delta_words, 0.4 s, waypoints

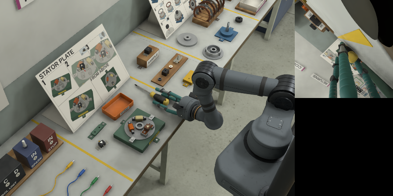R 63 1243 1162, -74 20 64, 16 98 -13, 57. Base. Camera 1274, 0 73 68, 100 -1 0

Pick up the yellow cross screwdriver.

R down 5 tipaway 0 close 35 B500500500
